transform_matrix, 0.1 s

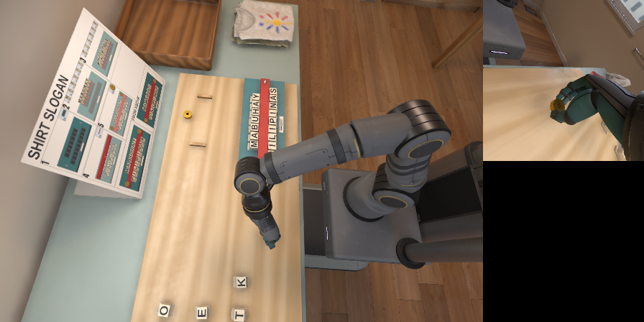R 397 140 58, 0 0 -100, -50 86 0, 21, tips 13 21 105, 20 55 106, 5 55 106. Base. Camera 500 223 739, -4 -38 -93, -100 -7 7
matrix: -0.863 -0.504 0.004 0.397 -0.504 0.863 0.003 0.140 -0.005 0.001 -1.000 0.058; gripper: 0.021; thumb: 0.013 0.021 0.105; index: 0.020 0.055 0.106; middle: 0.005 0.055 0.106
base: 0.000 0.000 0.000

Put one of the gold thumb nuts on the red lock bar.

matrix: -0.863 -0.505 0.004 0.397 -0.505 0.863 0.002 0.139 -0.004 -0.001 -1.000 0.092; gripper: 0.006; thumb: 0.013 0.030 0.103; index: 0.019 0.050 0.105; middle: 0.005 0.051 0.105
